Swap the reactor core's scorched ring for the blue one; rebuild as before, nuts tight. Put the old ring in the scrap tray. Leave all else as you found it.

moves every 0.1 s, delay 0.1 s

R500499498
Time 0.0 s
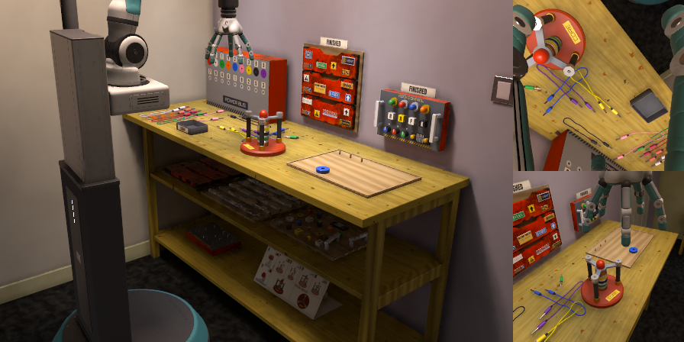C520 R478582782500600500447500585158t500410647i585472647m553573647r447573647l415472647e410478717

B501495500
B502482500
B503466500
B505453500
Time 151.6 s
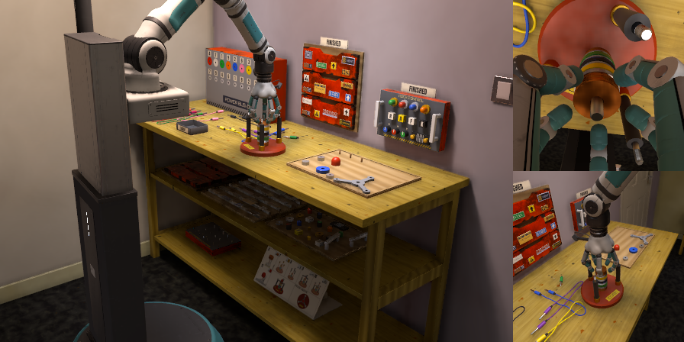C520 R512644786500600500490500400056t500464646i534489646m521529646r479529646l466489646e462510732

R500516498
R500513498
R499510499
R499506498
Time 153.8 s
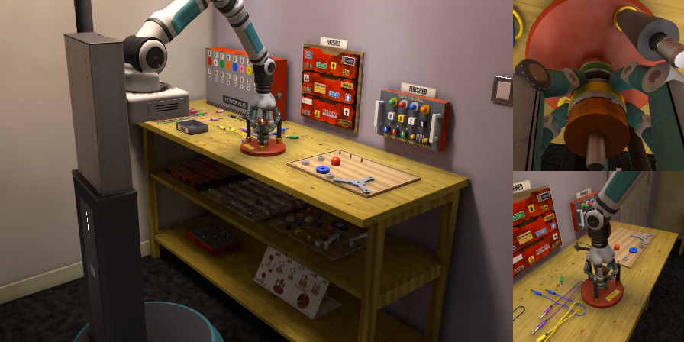C520 R512653786500600500491500400045t500467647i529491647m517523647r483524646l470490647e465515735

Ri501500500r502496500
Ri499501500m499498499r500499500l502501499
Rt500504498i494502498m495494497r503497498l507502497
Rt500508497i489504496m493491495r505493496l511503496
Rt500510497i487504495m491489494r507491495l513504495
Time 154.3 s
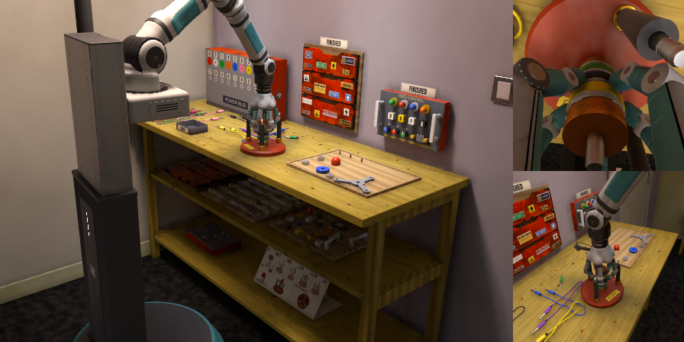C520 R512653786500600500491500400041t500468646i528491647m516522647r484521646l470491646e465515735

Rt500509497
Rm493490495
Ri489502495
R499499499r507492495
hold
R499497499
R500494499
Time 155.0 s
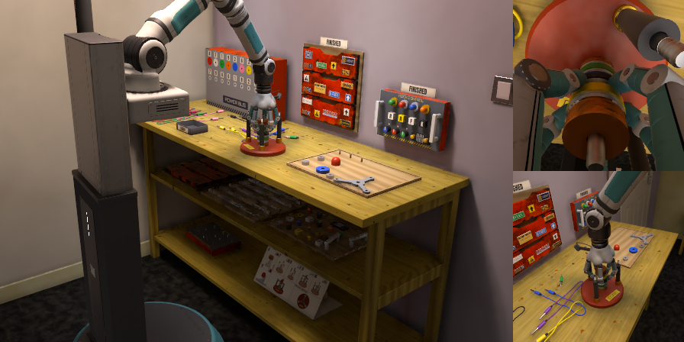C520 R512653786500600500491500400039t500469646i527492646m516521646r485520646l471491646e465515735

R500488499
R500481498
R500475498
R500472499i488501496r507493496l512502496
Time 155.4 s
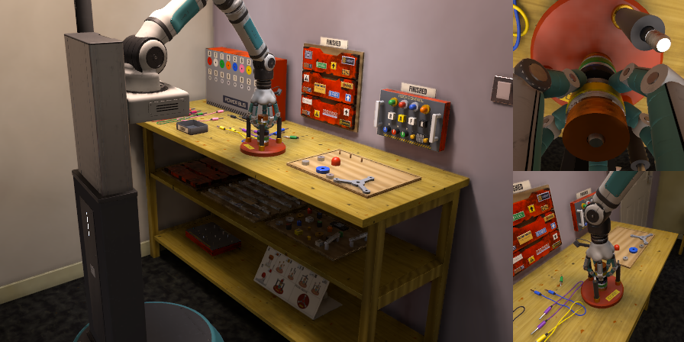C520 R512648786500600500491500400039t500469646i527492646m516521646r485520646l471491646e464512734

R499474499
R499479499
R500486499
R500493499
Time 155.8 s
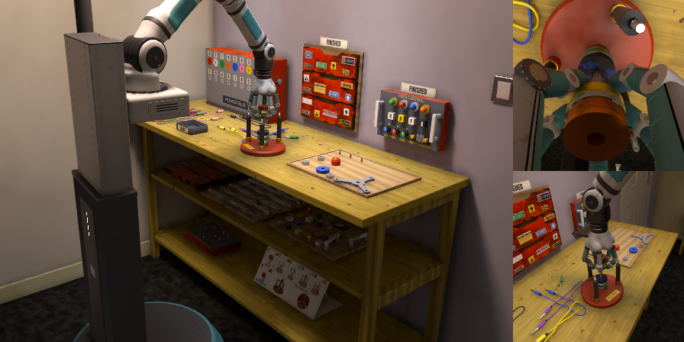C520 R512638786500600500491500400039t500469646i527491647m516521646r485520646l471491646e461507731

hold
Ri487502495
hold
R500498498
R499496498501500500500
R499491498501500499500
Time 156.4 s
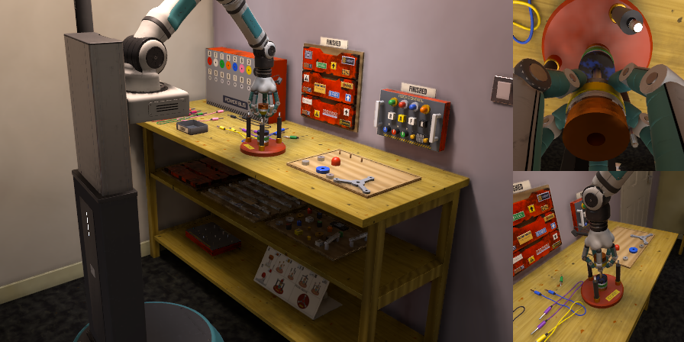C520 R512637786500600500491500400039t500469646i527491647m516521646r485520646l471491646e460506730

R500486499501500499500
R501484498501500499500
R501485496
R504487492501500499500
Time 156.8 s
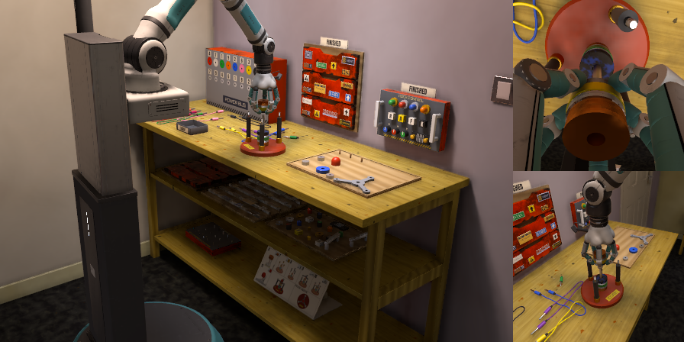C520 R512633786501600501491501400039t500469646i527491647m516521646r485520646l471491646e459503728

R508490487
R513493482501500500500i487501494m493491496l512501495
R517495478
R520496473
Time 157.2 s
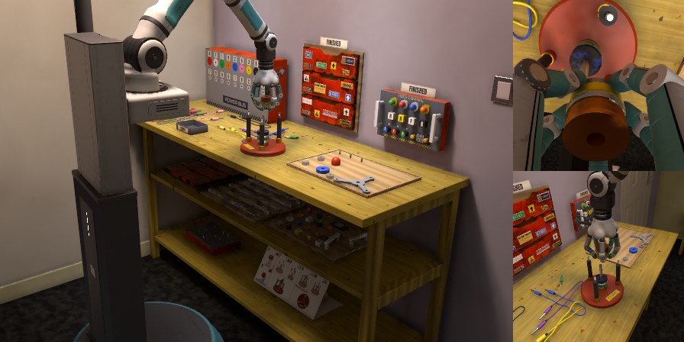C520 R515629782502600502491502400039t500469646i527491647m516521646r485520646l471491646e458501724

R522496470
R523496468
R524497467
R524498467
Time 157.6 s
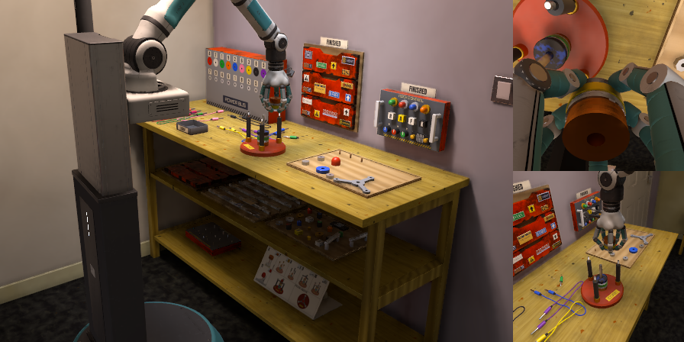C520 R525628770502600503490503401039t500469646i527491646m516520646r485520646l471491646e462500719

R524498468
R524499468
R524499467
R524499467
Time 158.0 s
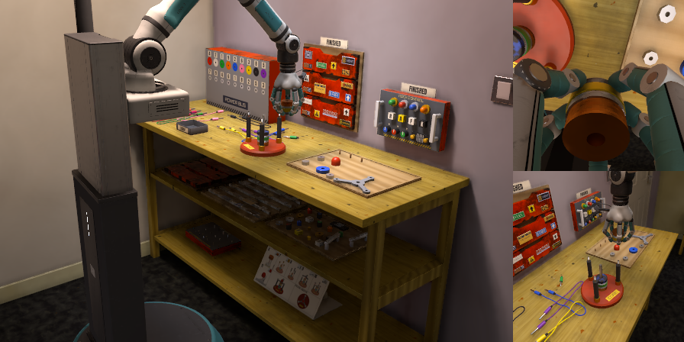C520 R535627756502600503490503400039t500469646i527491646m516520646r485520646l471491646e467500713

R524500468
R524502468
R524503468
R524505468
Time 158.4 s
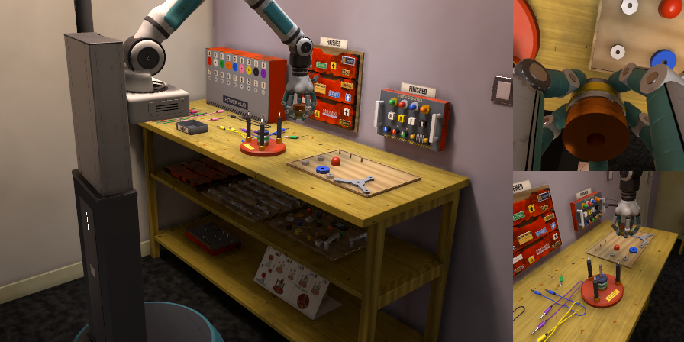C520 R545628743502600503490503400039t500469646i527491646m516520646r485520646l471491646e472502707

R523508469
R522512470
R521515471
R519519474
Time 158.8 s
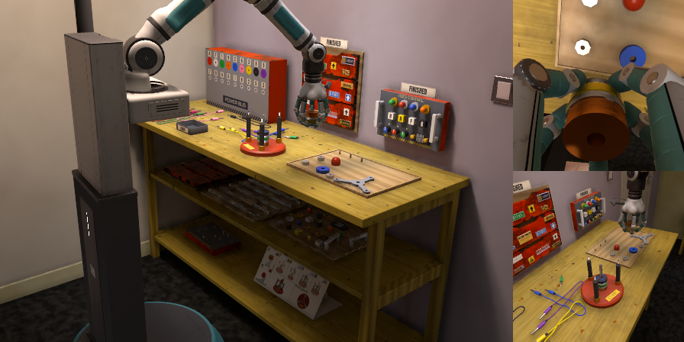C520 R556632730502600503491503400039t500469646i527491646m516520646r485520646l471491646e478506702

R516523478
R512525483
R507525489
R503521494
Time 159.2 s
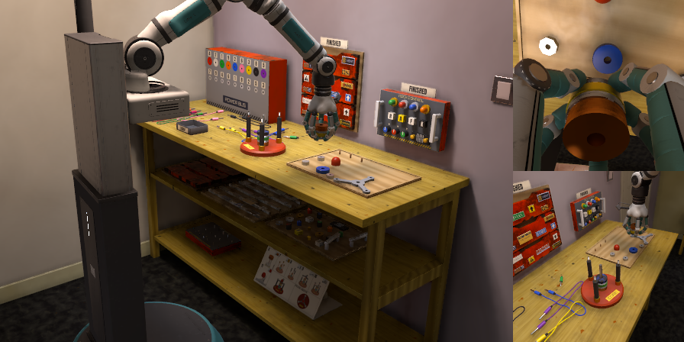C520 R563642720501600503490503400039t500469646i527491646m516520646r485520646l471491646e485514699

R501517497
R501512498
R499508499t500509496i486500494m492492495r506494496
R499503499
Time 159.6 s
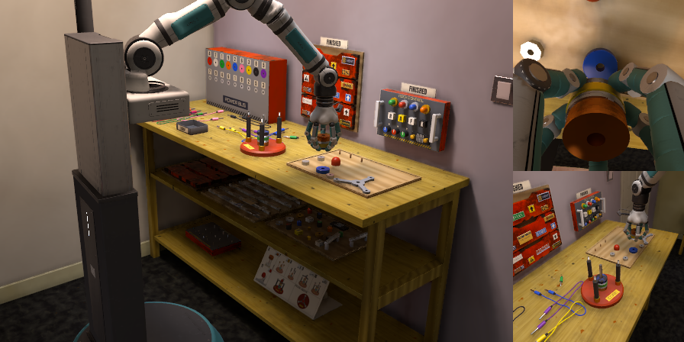C520 R564650719502600503491503400039t500469646i527491646m516520646r485520646l471491646e489519699

hold
hold
R499499500
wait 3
R498499500
Rm494492496r507494497l513501495
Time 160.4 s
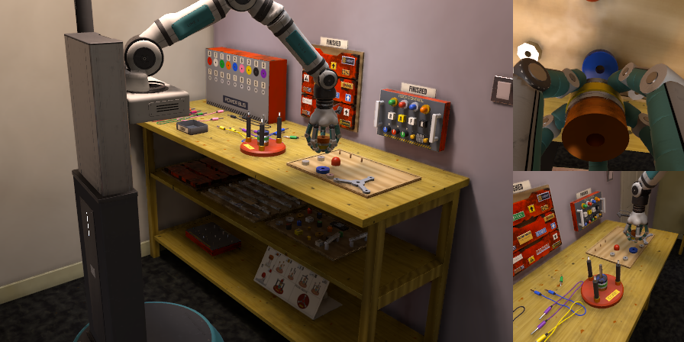C520 R564651719502600503490503400039t500468646i527491646m515521646r485520646l471491646e489520699

hold
hold
R500501499
R500504499
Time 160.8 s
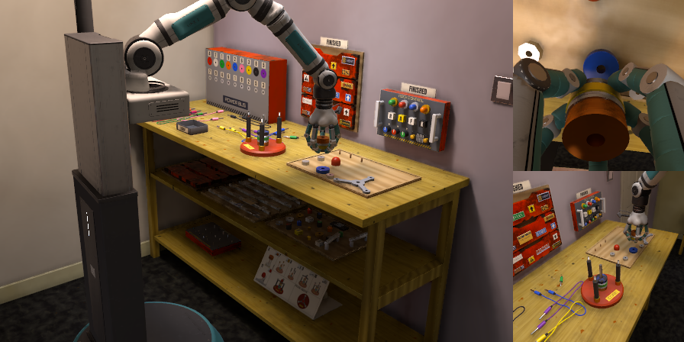C520 R564651719502600503490503400039t500468646i527491646m515521646r485520646l471491646e489520699

R501509499499500501500
R501513500
R502518500
R501521499499500500500
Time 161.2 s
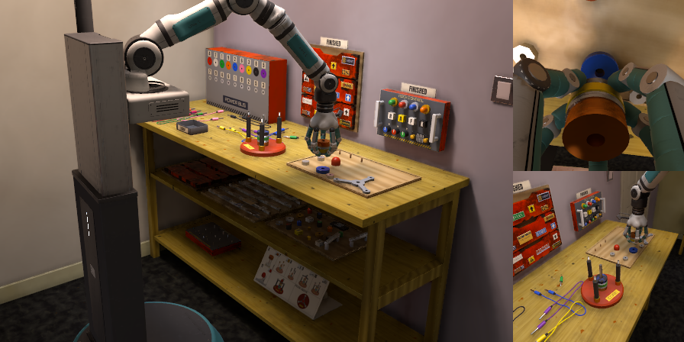C520 R565655719501600502490502400039t500468646i527491646m515521646r485520646l471491646e491523700

R501521499
R500518500499499500500
R499514500
R499510500500500500500
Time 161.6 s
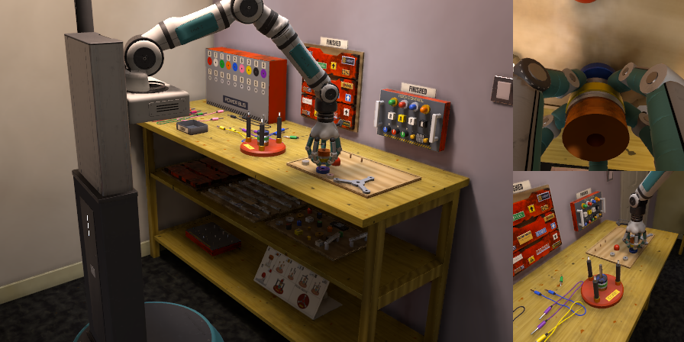C520 R565664719500600500491500400039t500468646i527491646m515521646r485520646l471491646e494530701

R499507499
R499504499
R499502499
hold
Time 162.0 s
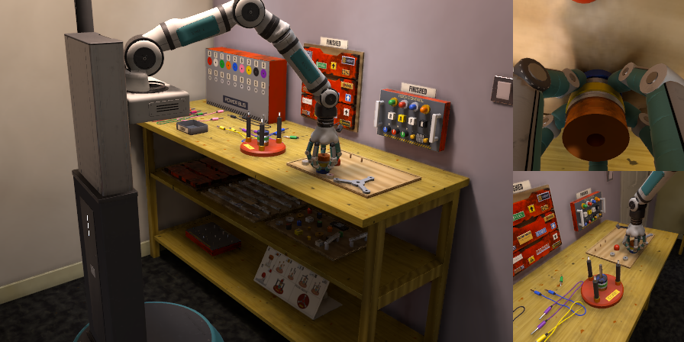C520 R565668719500600500491500400039t500468646i527491646m515521646r485520646l471491646e495532701

hold
R499500500t500505498i493500497m497496498r503497498l507500498
Rt500500501i499500500m500499500r500499500l501500500
Rt500499500i501500500m500501500r500501500l499500500
Rm500501500r500501500
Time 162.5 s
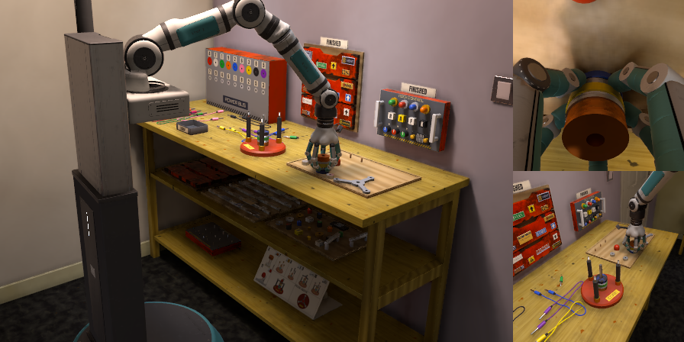C520 R565668719500600500491500400040t500468646i527491646m516521647r484521646l470490647e496533701

Rt500500499m500501500r500501500l499500500
Rt500499500i501499500m501501500r499501500
Rt500495500i505498500m503504500r497505500l496498500
Rt500493500i509497500m506508500r494509500l494498500
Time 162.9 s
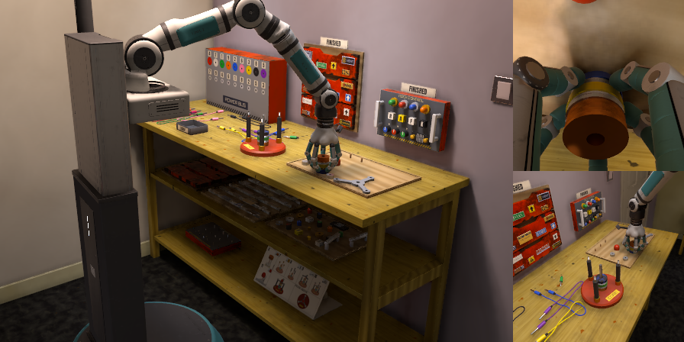C520 R565668719500600500491500400044t500466646i529491646m517522647r483522647l469490647e496533701

Rt500495500i507498500m505508500l496498500
Rt500499500i504499500
hold
Rt500502500
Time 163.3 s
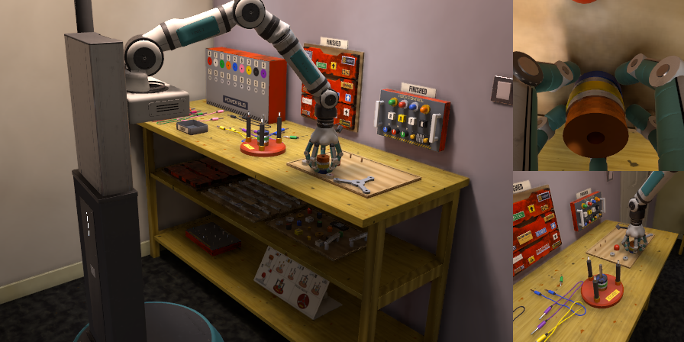C520 R565668719500600500491500400060t500460646i536488646m522530647r478530647l464488647e496533701

hold
hold
R499498499
R499497499
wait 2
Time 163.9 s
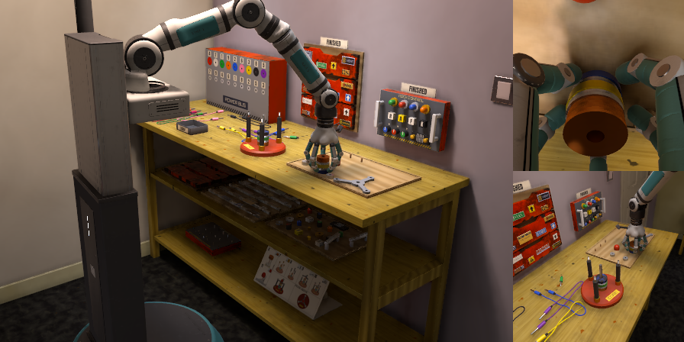C520 R565668719500600500491500400060t500462646i536488646m522531647r477531647l464488647e495532701

hold
R499493500
R499485500
R499475500
R499468499
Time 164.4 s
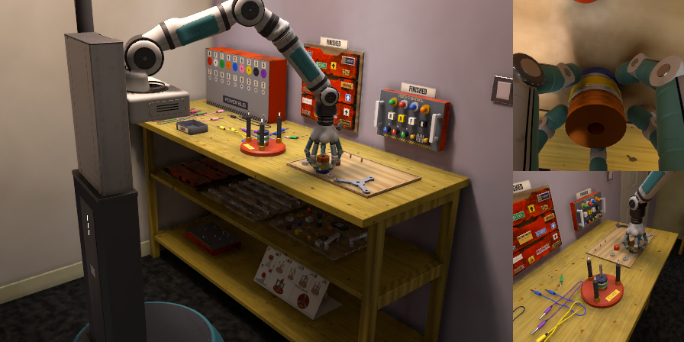C520 R565665719500600500491500400060t500462646i536488646m522531647r477531647l464488647e495530701

R499463500
R496460503
R489456513
R481454523
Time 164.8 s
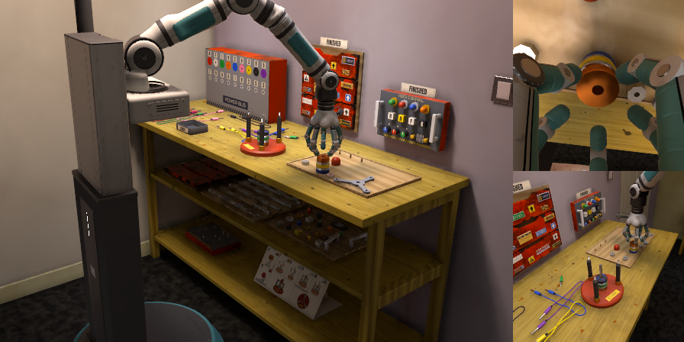C520 R565650719501600500491500400060t500462646i536488646m522531647r477531647l464488647e490521700

R473459533
R466469541
R463479546
R462486547
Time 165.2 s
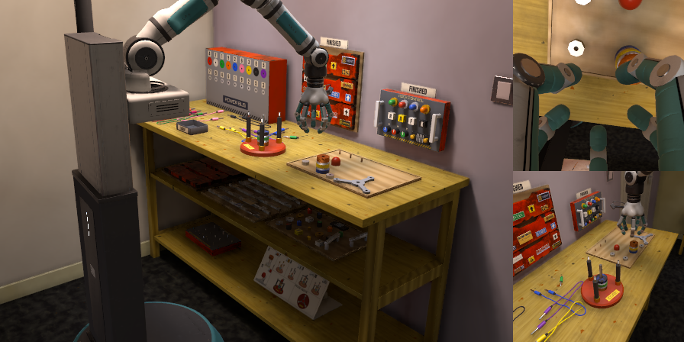C520 R554634733501600500491500400060t500462646i536488646m522531647r477531647l464488647e479508705

R461491547
R460494548
R461496548
R460499548
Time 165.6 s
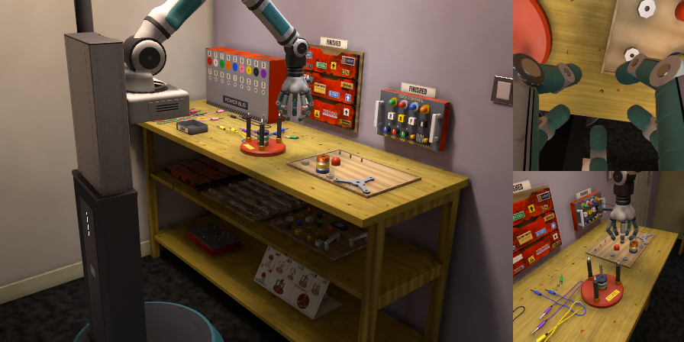C520 R538630754501600500491500400060t500462646i536488646m522531647r477531647l464488647e469502713

R461499548
R461499547
R465499542
R471499535
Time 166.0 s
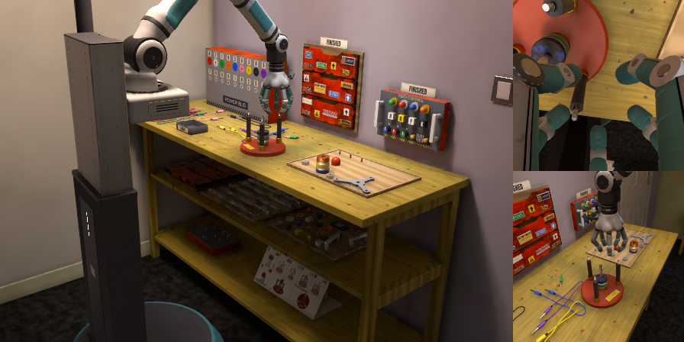C520 R521629775501600500491500400060t500462646i536488646m522531647r477531647l464488647e462502723

R480499524
R488499514
R494499505
hold
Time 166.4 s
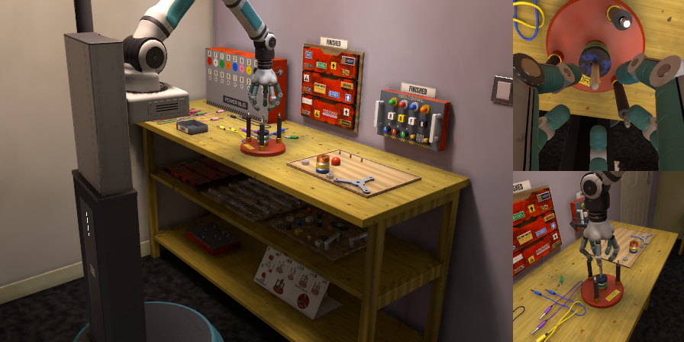C520 R512629787501600500491500400060t500462646i536488646m522531647r477531647l464488647e458503728

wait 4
R500499498
hold
R500499498
R500499498
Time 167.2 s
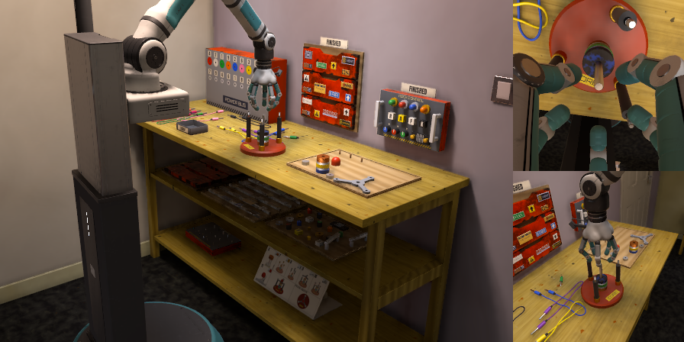C520 R512629787500600500491500400060t500462646i536488646m522531647r477531647l464488647e458503728

hold
R500500498t500501500i499500500m499499500r501499500l501501500
R500504498t500503500i496501499m497496499r503496499l505502499
R500511498t500501500i499500500m499499500r501499500l501500500
R499519499
R499526499
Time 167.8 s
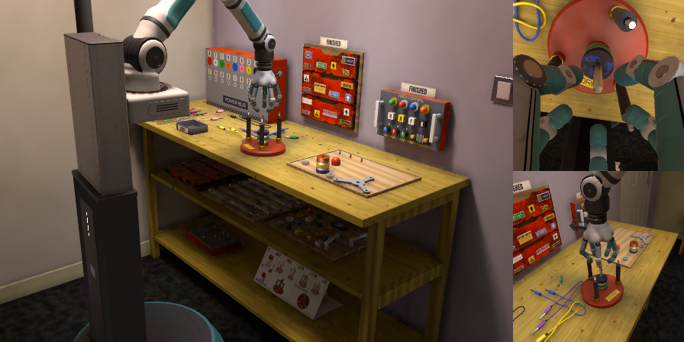C520 R512632787500600500491500400055t500464646i534489646m521529646r479529646l467489647e459504729

R500530498l499500500
R500529496
R500525496
R499521497
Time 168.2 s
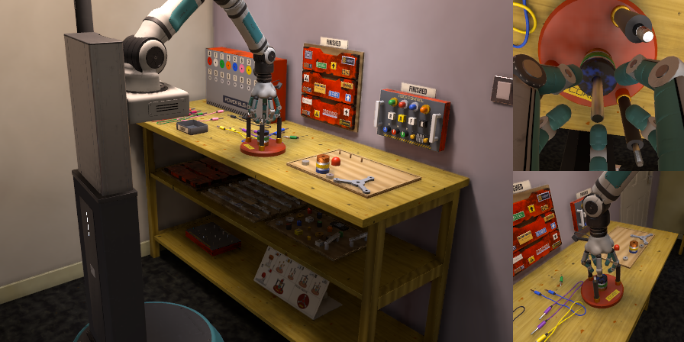C520 R512644786500600500491500400057t500463646i535488646m521529647r479529646l465489647e462510733

R499517498
R500514498
R500512498
R500510499
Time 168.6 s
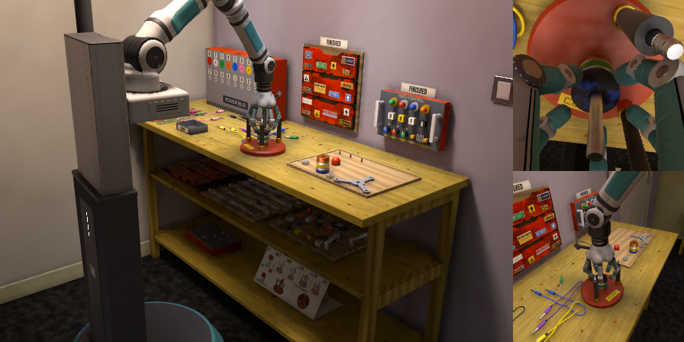C520 R512652786500600500491500400057t500463646i535488646m521530647r479529646l465489647e465514735

R499505499
hold
hold
hold
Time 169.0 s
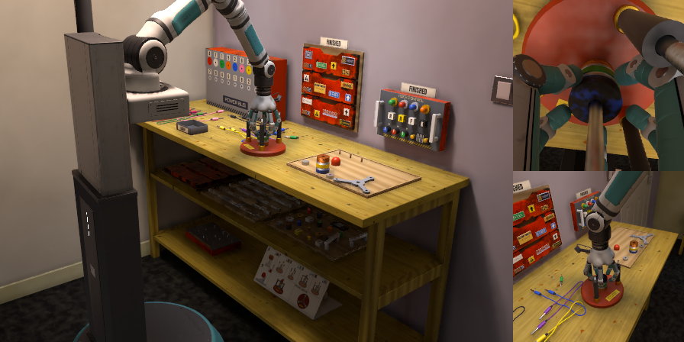C520 R512655786500600500491500400057t500463646i535488646m521530647r479529646l465489647e466516736

Rt500501500i499500500m499498500r501499500l502501500
Rt500504500i496501500m497496500r503496500l505502500
Rm497496500
Rt500504500i496502500m497496500r503496500l505502500
Rt500499500i496502500m497495500r503496500l505502500
Rt500499500i496502500m497495500r503496500l501500500
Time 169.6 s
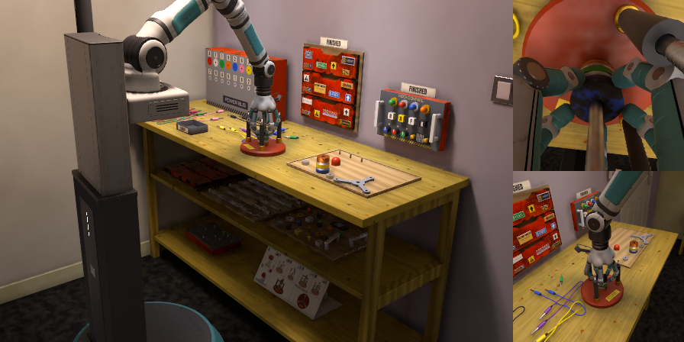C520 R512655786500600500491500400048t500467647i531490646m518526647r481526646l469490647e466516736

R500500498i496501500m498498500r503496500
Ri501500500m500500499r503496500
Ri501500500r503496500l501500499
Rt500503499i495502498m496495498r502497498l507502498
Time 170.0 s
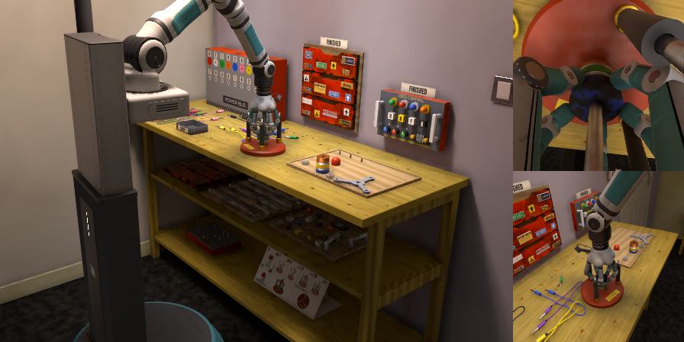C520 R512655786500600500491500400044t500466647i530490647m517524647r484521647l469490647e466516736

Rt500507498i489503496m493491496r504494496l511503496
R500499499t500510496i485505494m491488494r507491494l514505494
Rt500509497m492489495
Ri487504495m493489495l513504495
Ri487503495
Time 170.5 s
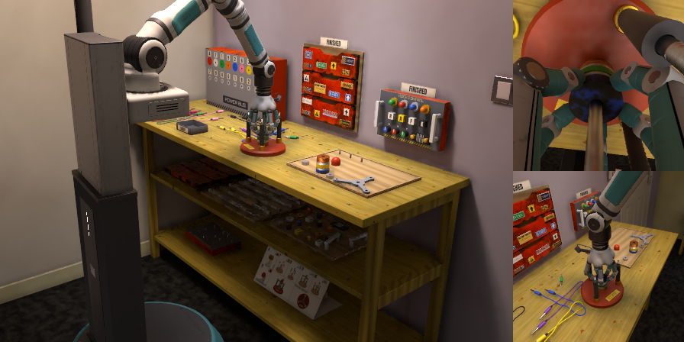C520 R512656786500600500491500400041t500467646i529491646m516522646r485520646l471491647e466516736

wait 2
R500496499
R500491499
R499483499
R499476498
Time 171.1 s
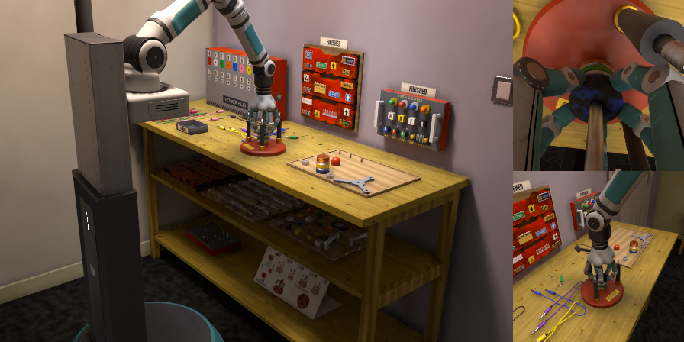C520 R512654786500600500491500400041t500467646i529491646m516522646r485520646l471491647e465515735

R500470498
R500468499
R500467499
R500468498
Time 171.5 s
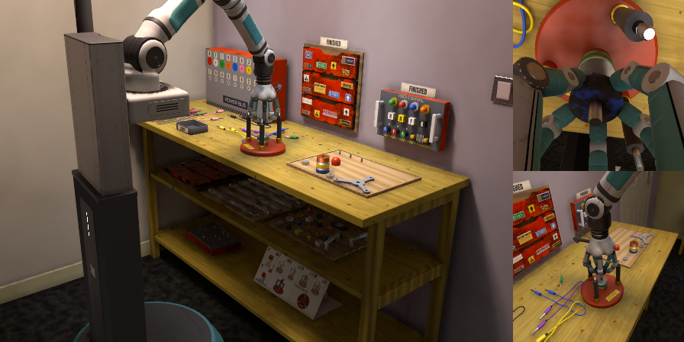C520 R512643786501600500491500400041t500467646i529491646m516522646r485520646l471491647e462509732

R502473496
R506480493500501500500
R516486484500502500500
R528490475500503500500
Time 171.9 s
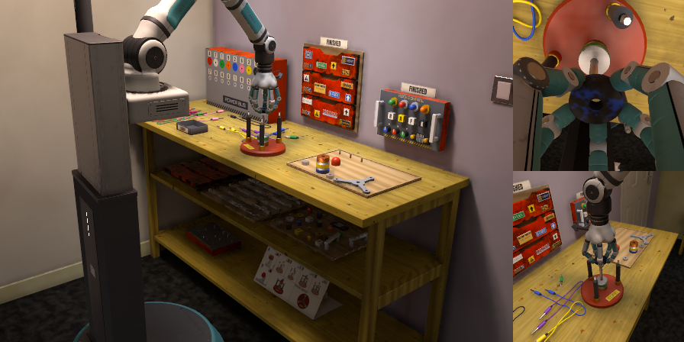C520 R513632785500600500490500400041t500467646i529491646m516522646r485520646l471491647e459503728

R538494464500505501500i486502495m493488494r507493496l513503495
R544496458500505501500
R547497455500505500500
R548497455500505499500
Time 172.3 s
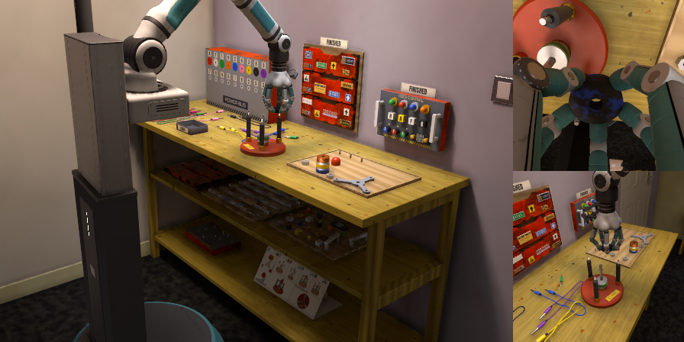C520 R528629771499600500484500401041t500467646i529490647m516522646r485520646l471491647e465503721

R548498456499505499500
R547499456499505500500
R547501455500505500500
R547503455500505499500
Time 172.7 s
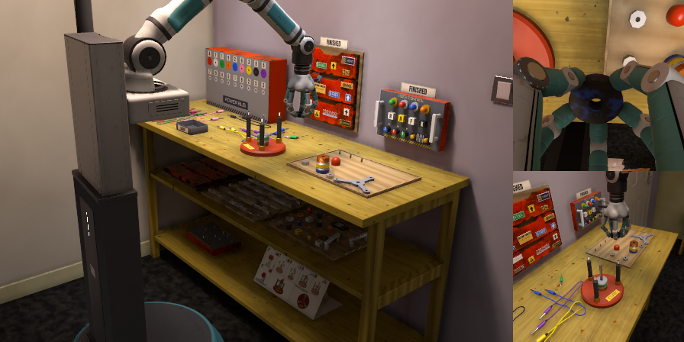C520 R548628753499600500477500403041t500467646i529490647m516522646r485520646l471491647e475507713

R547507456500505499500
R546512457500506499500
R544520459500506499500
R541528462500506500500
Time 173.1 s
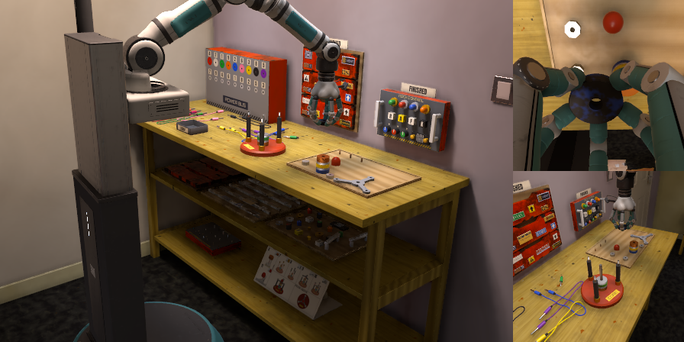C520 R569632734500600500469500405041t500467646i529490647m516522646r485520646l471491647e486517705

R535539467500507500500
R529548473499507499500
R520553481499506499500
R512553488500505499500i486503494r506493496l513502495
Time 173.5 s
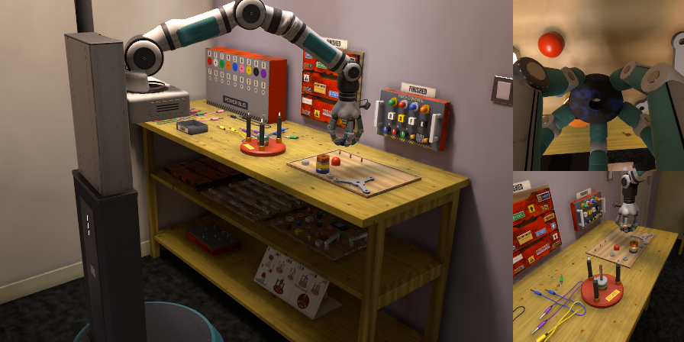C520 R584648720499600500460500408041t500467646i529490647m516522646r485520646l471491647e497536700

R505544495500504499500
R501532498500503499500
R499520500
R498513500
